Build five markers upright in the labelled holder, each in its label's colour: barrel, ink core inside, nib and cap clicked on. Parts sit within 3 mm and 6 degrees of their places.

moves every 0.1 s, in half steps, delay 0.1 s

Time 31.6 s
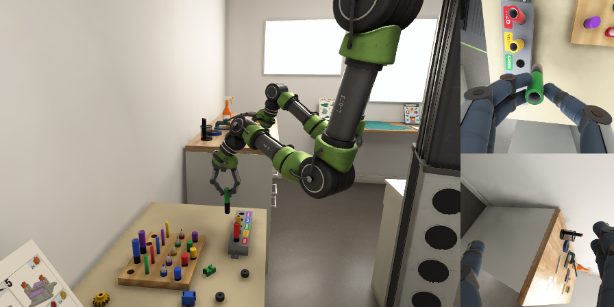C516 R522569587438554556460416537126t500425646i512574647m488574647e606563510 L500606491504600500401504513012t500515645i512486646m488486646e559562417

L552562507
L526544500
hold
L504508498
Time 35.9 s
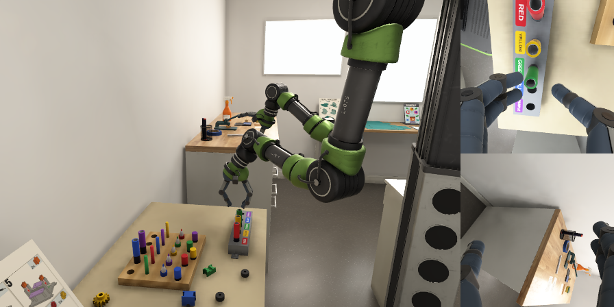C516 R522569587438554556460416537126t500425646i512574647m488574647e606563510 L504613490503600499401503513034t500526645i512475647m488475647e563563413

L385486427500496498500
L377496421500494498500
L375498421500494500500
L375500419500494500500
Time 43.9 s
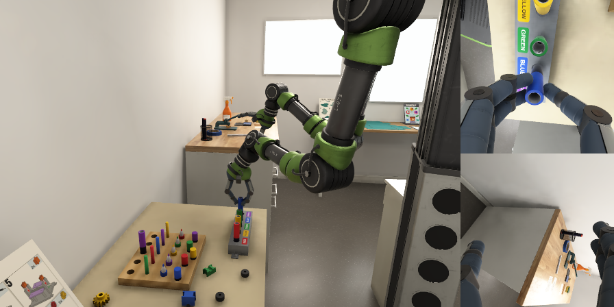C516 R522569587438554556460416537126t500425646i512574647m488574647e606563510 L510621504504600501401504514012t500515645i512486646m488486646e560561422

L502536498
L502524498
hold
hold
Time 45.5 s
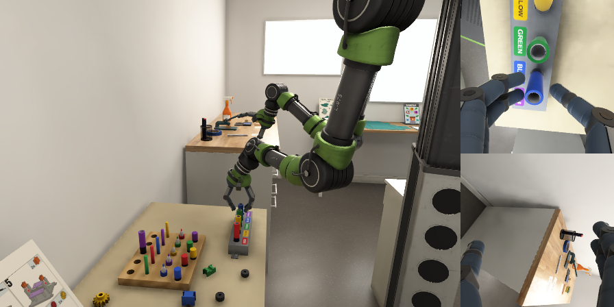C516 R522569587438554556460416537126t500425646i512574647m488574647e606563510 L510626504504600501401504514032t500525645i512476646m488476647e560561422

Lt500501500
hold
L500484498
L500458498
L494432492
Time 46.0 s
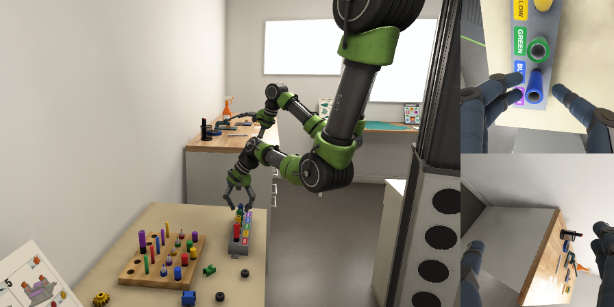C516 R522569588438554556460416537126t500425646i512574647m488574647e606563510 L510624504504600501401504514034t500527645i512475647m488475647e560561422

L480414484
L454424467
L421450449
L393478433498498500500
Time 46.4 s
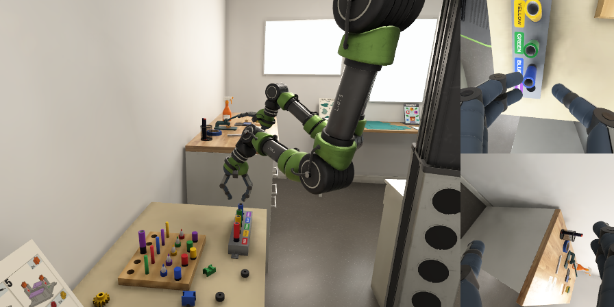C516 R522569588438554556460416537126t500425646i512574647m488574647e606563510 L506613501504600501401504514035t500527645i512475647m488475647e560561421

L379492425
L375498423
L373498421500498500500
L373498421
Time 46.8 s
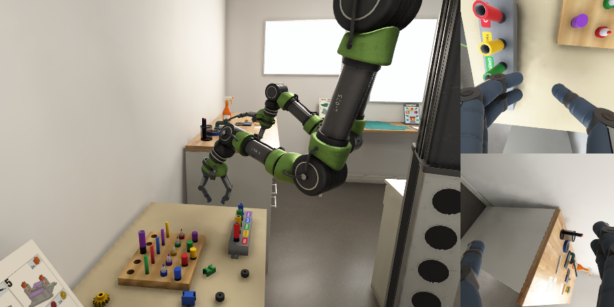C516 R521569587438554556460416537126t500425646i512574647m488574647e606563510 L484611488505600501401505513035t500527645i512475647m488475647e554561419

L375498421
L375500421498500500500
L375500423
L373502421
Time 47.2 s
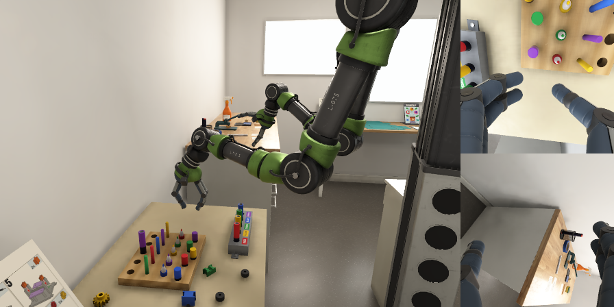C516 R522569587438554556460416537126t500425646i512574647m488574647e606563510 L465612477506600500401506512035t500527645i512475647m488475647e548559419

L375504421498498500500
L377508423
L381512425
L395520433
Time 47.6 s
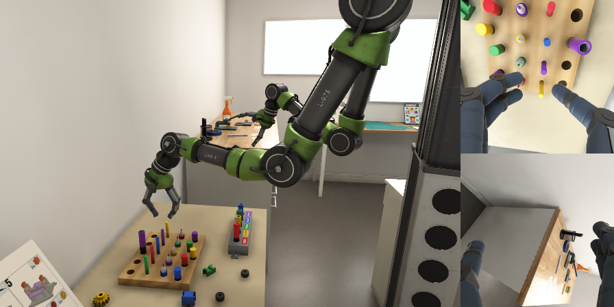C516 R521569587438554556460416537126t500425646i512574647m488574647e606563510 L444613464506600500401506512035t500527645i512475647m488475647e536555420

L419528447
L446526465
L474516482
L490506492
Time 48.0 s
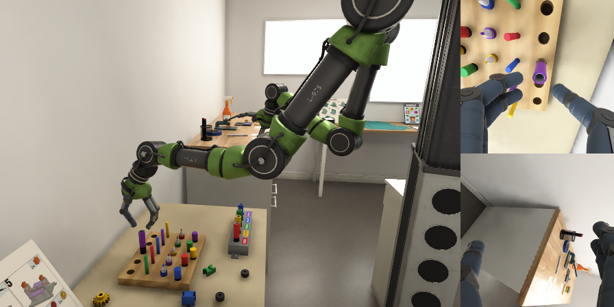C516 R521569587438554556460416537126t500425646i512574647m488574647e606563510 L431617456506600500401506512035t500527645i512475647m488475647e525550420

hold
hold
hold
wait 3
L502498500
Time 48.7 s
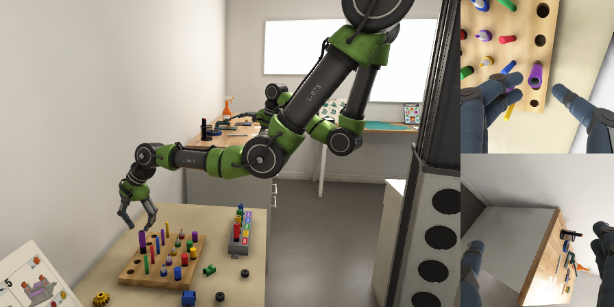C516 R521569587438554556460416537126t500425646i512574647m488574647e606563510 L430618456506600499401506512035t500527645i512475647m488475647e524549420

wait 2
L504522500t500492500i500508500m500509500
L504544500t500488500i500512500m500512500
L504554498500498500500t500488500i500512500m500512500
L502548498t500498499i500502499m500502499
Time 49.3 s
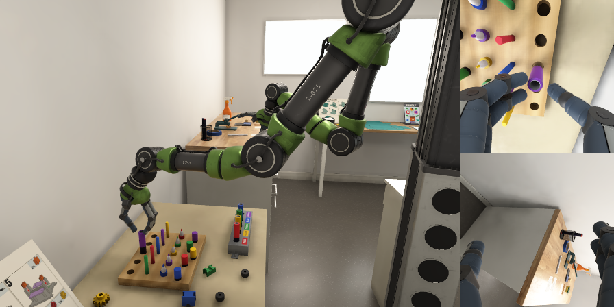C516 R521569587438554556460416537126t500425646i512574647m488574647e606563510 L431623456506600499401506511015t500517645i512484647m488484647e523549421

L502530498t500497499i500503499m500503499
Lt500497499m500503499
Li500503500
hold
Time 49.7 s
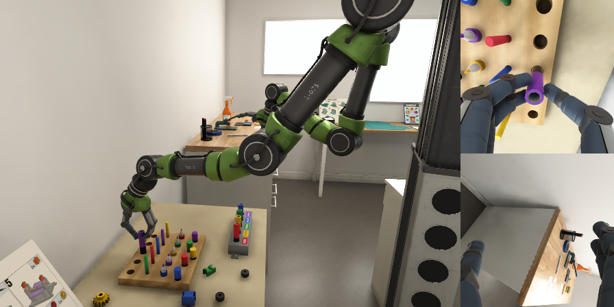C516 R521569587438554556460416537126t500425646i512574647m488574647e606563510 L431627456506600499401506511012t500515645i512485646m488486646e522548421

hold
hold
L502476500
L502446500
L504408500
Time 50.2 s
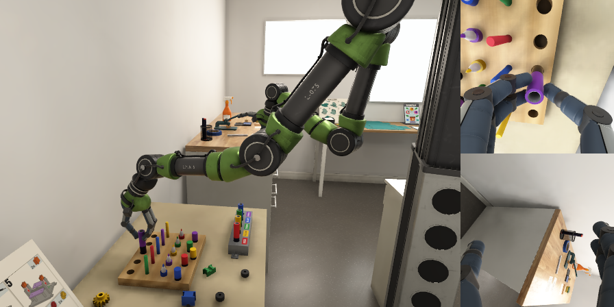C516 R521569587438554556460416537126t500425646i512574647m488574647e606563510 L431625456506600499401506511012t500515645i512485647m488486646e522548421

L510386504
L534390522
L564410545
L591438565
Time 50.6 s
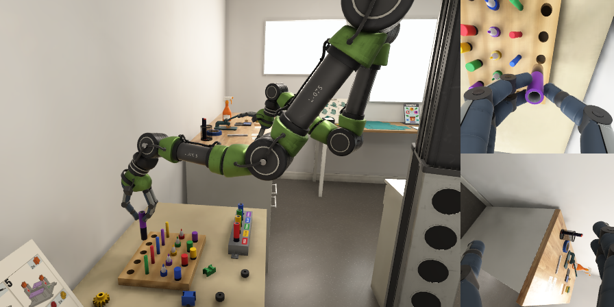C516 R521569587438554556460416537126t500425646i512574647m488574647e606563510 L433609458505600500401505511012t500515645i512485647m488486646e526551420

L605458575
L611474579500502500500
L613482581
L613488581500502498500
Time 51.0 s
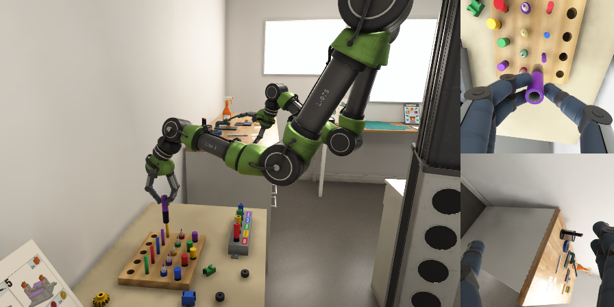C516 R522569587438554556460416537126t500425646i512574647m488574647e606563510 L450602470505600499401505511012t500515645i512485647m488486646e536555422

L613492583
L613496583
L613498583
L613500581
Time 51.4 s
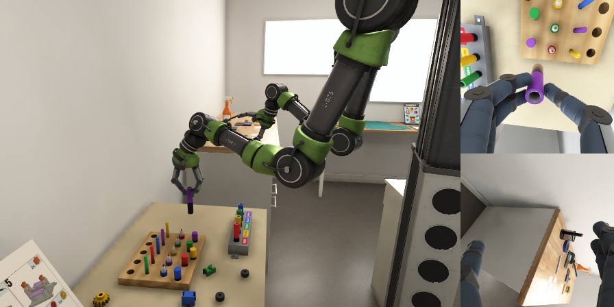C516 R521569587438554556460416537126t500425646i512574647m488574647e606563510 L468601484506600499401506512012t500515645i512485647m488486646e544557424

L613502581500502500500
L613508581
L613510581
L611516581
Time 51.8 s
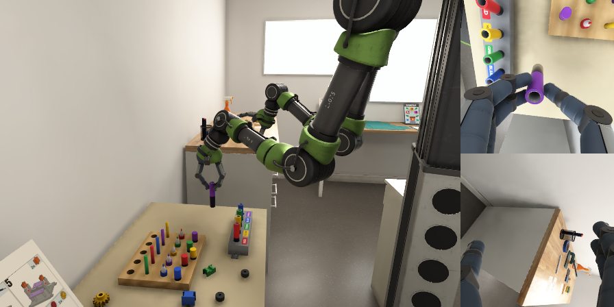C516 R522569587438554556460416537126t500425646i512574647m488574647e606563510 L489602499505600499401505513012t500515645i512485647m488486646e552558427

L611524579
L605538575
L595550567
L571558549
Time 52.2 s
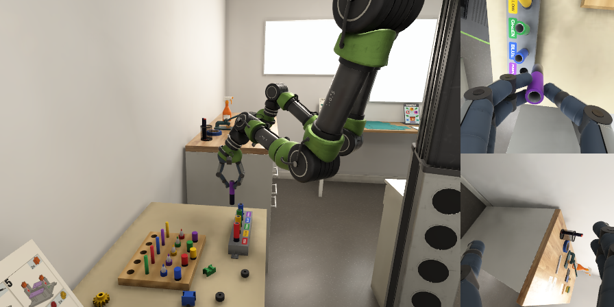C516 R522569588438554556460416537126t500425646i512574647m488574647e606563510 L506607512505600499401506513012t500515645i512485647m488486646e556557432

L546556531
L522540514
L510522504
hold
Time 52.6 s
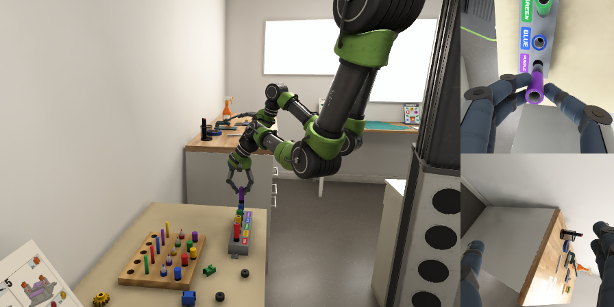C516 R522569588438554556460416537126t500425646i512574647m488574647e606563510 L512615517506600499401506513012t500515645i512485647m488486646e557557434

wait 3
L500498496
hold
L500502494
L502504494498500502500
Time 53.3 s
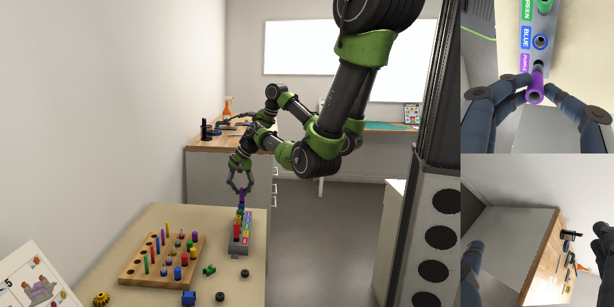C516 R522569588438554556460416537126t500425646i512574647m488574647e606563510 L512615517506600499401506513012t500515645i512485647m488486646e557557434

L502510494
L502514496i500503499m500501500
L502518496
L500520498
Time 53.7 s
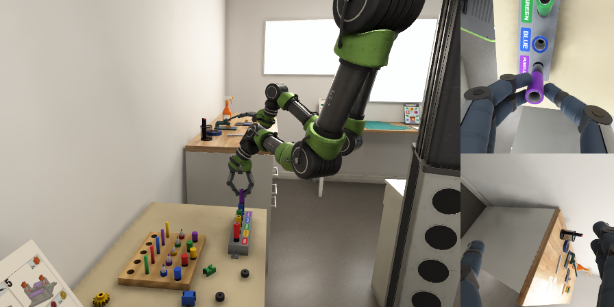C516 R522569588438554556460416537126t500425646i512574647m488574647e606563510 L512617516505600498401505513012t500515645i512486647m488486646e557557434

L500528498
L500536498
L502540496
L502536496
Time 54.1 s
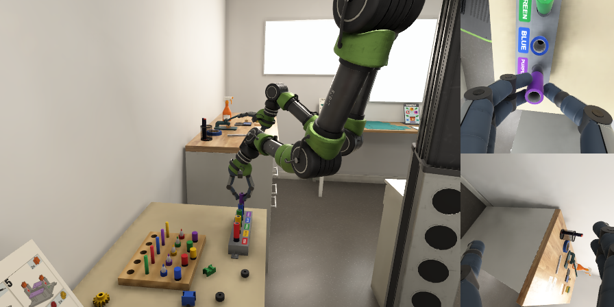C516 R522569588438554556460416537126t500425646i512574647m488574647e606563510 L512622516505600498401505513012t500515645i512486647m488486647e557556435

L502524496
hold
hold
hold
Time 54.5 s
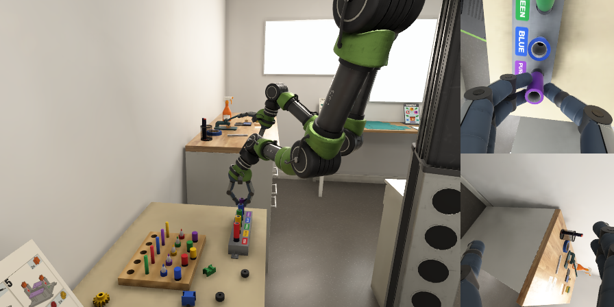C516 R522569588438554556460416537126t500425646i512574647m488574647e606563510 L512626516505600498401505513012t500515645i512486647m488486647e557556435

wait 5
Lt500499500i500501500
Lt500499500i500501500m500501500
Lt500502500i500498500m500498500
Lt500503500i500497500m500497500
Lt500504500i500496500m500495500
Lt500508500i500492500m500491500
hold
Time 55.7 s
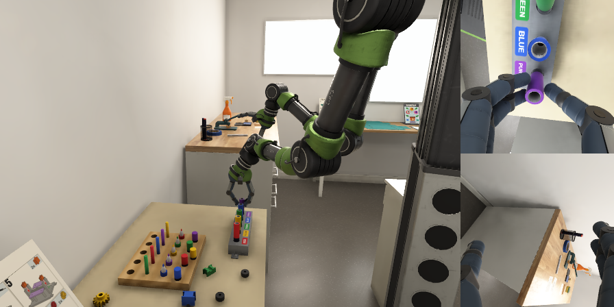C516 R522569588438554556460416537126t500425646i512574647m488574647e606563510 L512626516505600498401505513019t500519645i512482647m488483647e557556435

hold
hold
hold
hold
L500498498
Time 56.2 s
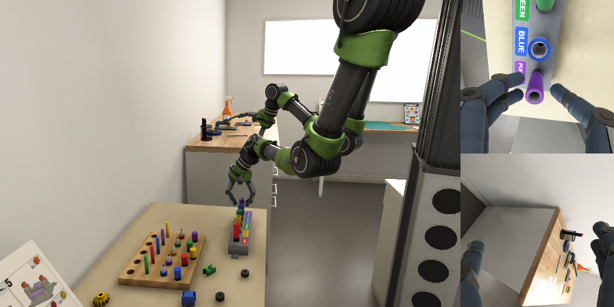C516 R522569588438554556460416537126t500425646i512574647m488574647e606563510 L512626516505600498401505513031t500525645i512476647m488476647e557556435

L500484496
L500458496
L494428490
L482402478
L460406456
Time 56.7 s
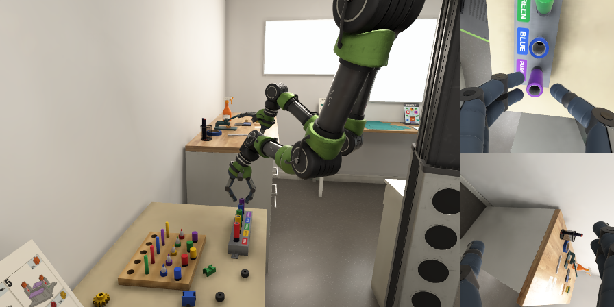C516 R522569588438554556460416537126t500425646i512574647m488574647e606563510 L511619515505600498401505513031t500525645i512476647m488476647e557557433

L435428429
L415458407500498500500
L403480395500496500500
L397492391500496500500
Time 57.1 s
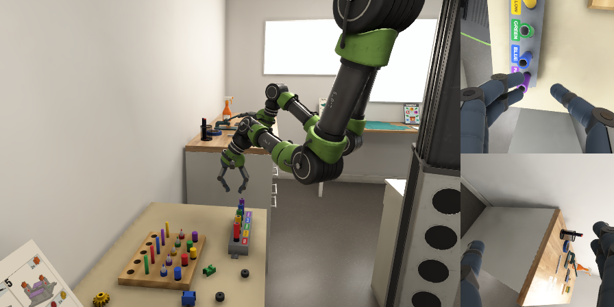C516 R522569588438554556460416537126t500425646i512574647m488574647e606563510 L501608504505600499401505512031t500525645i512476647m488476647e556559426

L397496389500496500500
L397498389500496500500
L399498389500494500500
L399500391500494500500
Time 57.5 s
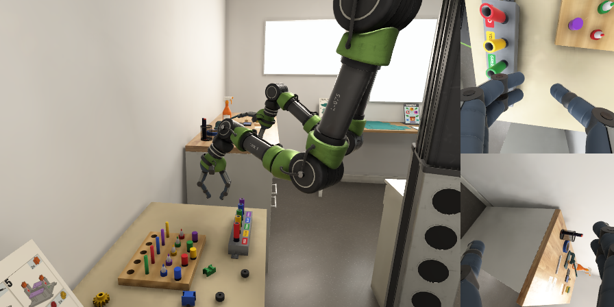C516 R521569587438554556460416537126t500425646i512574647m488574647e606563510 L484607487506600499401506510031t500525645i512476647m488476647e553560419

L399502389500494500500
L397504389
L397506389500496502500
L397512391500494502500
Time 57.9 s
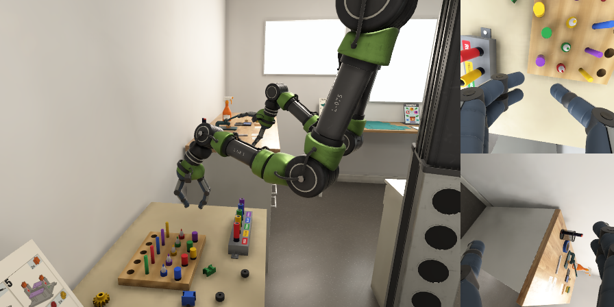C516 R521569587438554556460416537126t500425646i512574647m488574647e606563510 L469608471506600499400506507031t500525645i512476647m488476647e550560416

L399518393
L403530397500494500500
L409544401
L425554417
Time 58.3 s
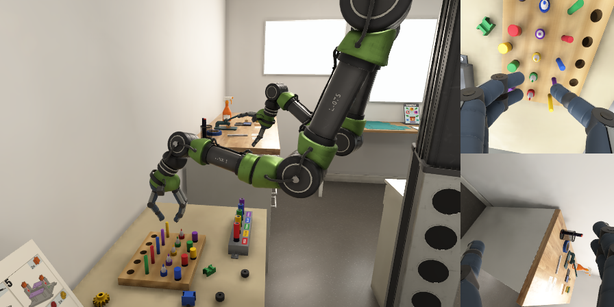C516 R521569587438554556460416537126t500425646i512574647m488574647e606563510 L452611454506600500400506504031t500525645i512476647m488476647e543559414

L449560441
L472552466
L488532484
hold
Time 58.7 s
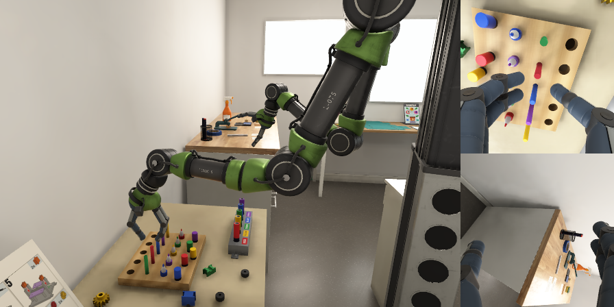C516 R521569587438554556460416537126t500425646i512574647m488574647e606563510 L441620443507600500400507503031t500525645i512476647m488476647e537557413

hold
hold
hold
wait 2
L502498502
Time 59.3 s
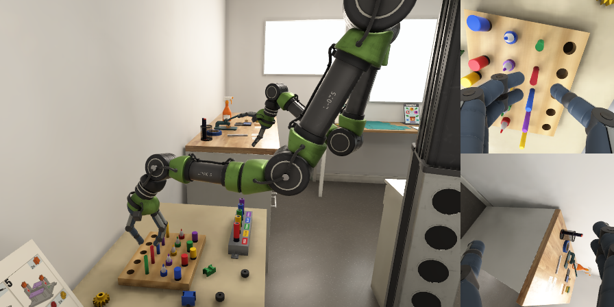C516 R521569587438554556460416537126t500425646i512574647m488574647e606563510 L441622442506600500400506503031t500525645i512476647m488476647e536557413

hold
hold
hold
hold
L504510500t500495500i500505500m500505500
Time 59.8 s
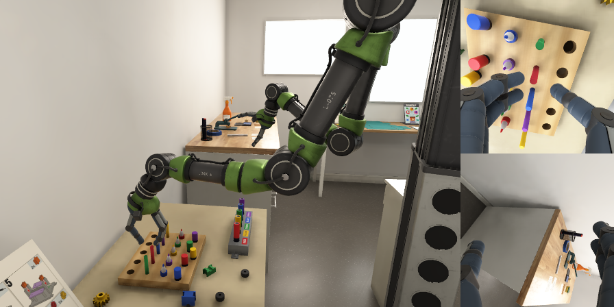C516 R521569587438554556460416537126t500425646i512574647m488574647e606563510 L441622442506600500400506503031t500525645i512476647m488476647e536557413

L504520500502498500500
L504526500i500505500m500505500
L502526498t500495500i500505500m500506500
L502522498t500495500i500505500m500505500
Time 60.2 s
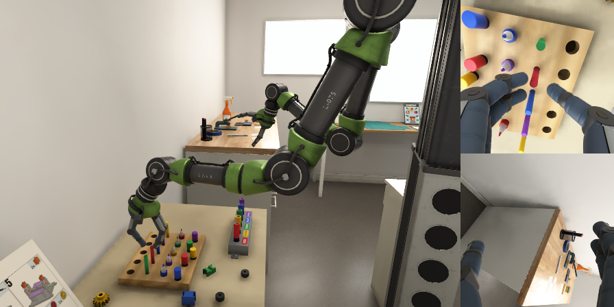C516 R521569587438554556460416537126t500425646i512574647m488574647e606563510 L441625442507600500400507502022t500520645i512481647m488481647e536557413

L502518498500500502500i500505500m500506500
L502510500t500495500i500505500m500506500
L502504500t500495500i500505500m500506500
Li500506500m500506500
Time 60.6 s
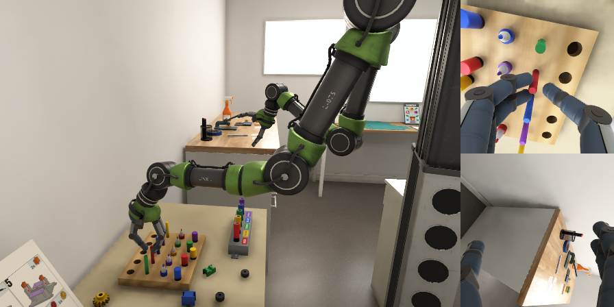C516 R521569587438554556460416537126t500425646i512574647m488574647e606563510 L441628442506600500400506502009t500514645i512487647m488488647e536557413

Lt500495500i500506500m500506500
Lt500495500i500506500m500506500
Lt500495500i500505499
Lt500499499i500502499m500502499
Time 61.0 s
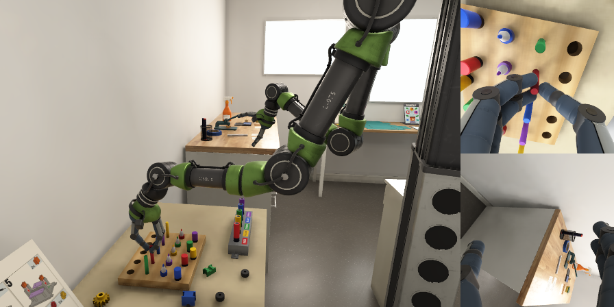C516 R521569587438554556460416537126t500425646i512574647m488574647e606563510 L441628442506600500400506502000t500509646i512492647m488494647e536557413

Lt500499499
L502486498
L502462498t500497499i500503499m500502499
L502428498
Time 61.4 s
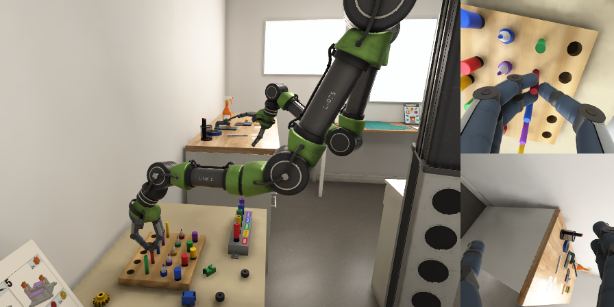C516 R521569587438554556460416537126t500425646i512574647m488574647e606563510 L441626442506600500400506502000t500509645i512492647m488495646e536557413

L502398500
L518386506
L546392519500504498500
L580416531
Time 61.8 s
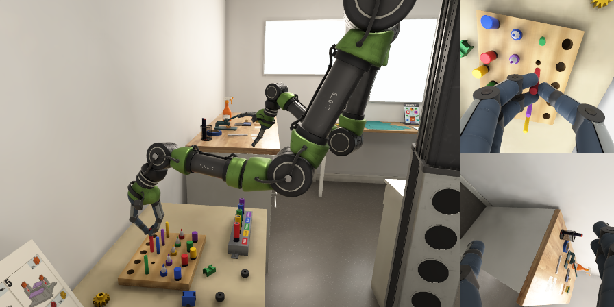C516 R521569587438554556460416537126t500425646i512574647m488574647e606563510 L443610443505600500400505503000t500509645i512492647m488495646e539558412

L606442541500506498500
L619462547500506500500
L625478549500508500500
L625488549500508498500
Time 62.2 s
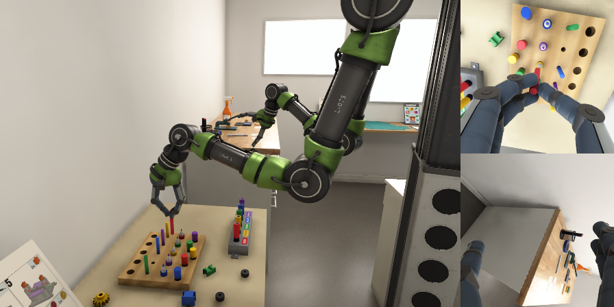C516 R521569587438554556460416537126t500425646i512574647m488574647e606563510 L459602450505600500400505506000t500509645i512492647m488496646e548560411

L627494549
L625498551500506498500
L627498551500506498500
L625500549500506498500
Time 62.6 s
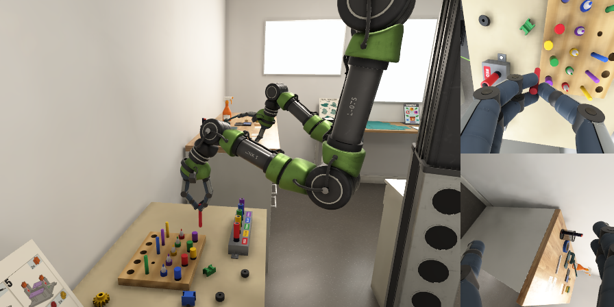C516 R521569587438554556460416537126t500425646i512574647m488574647e606563510 L479601458506600500401506509000t500509645i512492647m488496646e560563407

L623498547502506498500
L612500543
L592500535
L564500525
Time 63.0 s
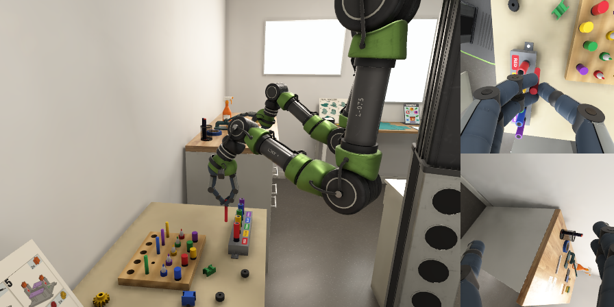C516 R522569587438554556460416537126t500425646i512574647m488574647e606563510 L499601466506600500401506512000t500509645i512492647m488496646e569564402

L536500512
L516498504
hold
hold
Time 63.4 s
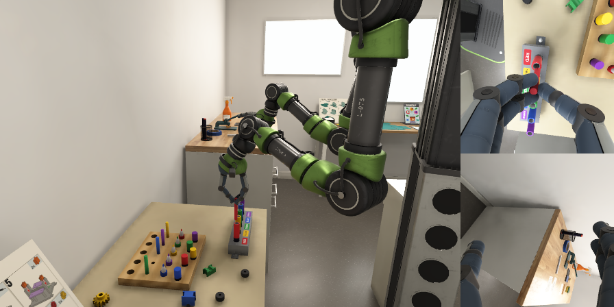C516 R521569587438554556460416537126t500425646i512574647m488574647e606563510 L505601469507600500401507513000t500509645i512492647m488496646e570564400

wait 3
L504502498496500500500
L504506498492500500500
L504510500
L504512500
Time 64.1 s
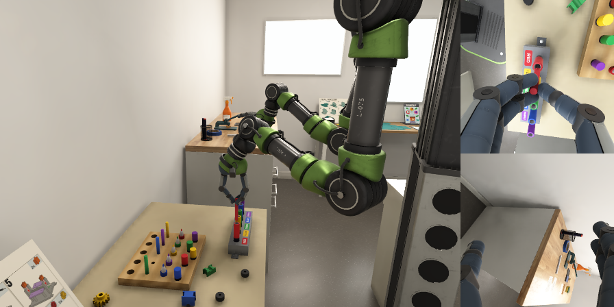C516 R521569587438554556460416537126t500425646i512574647m488574647e606563510 L505602469507600498401507512000t500509645i512492647m488496646e570564401

L502516498
L502524498
L502538498
L502552498
